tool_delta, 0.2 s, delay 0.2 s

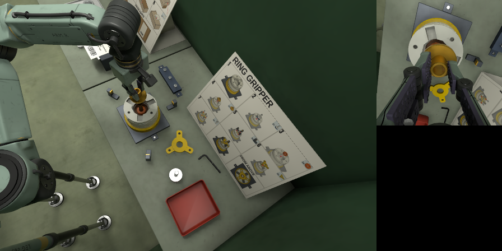R -101 563 325, 0 100 -1, 65 0 76, 22. Base. Camera 760, 10 93 35, 99 -11 0

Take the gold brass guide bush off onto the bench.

R558549533500500500478 B500500500
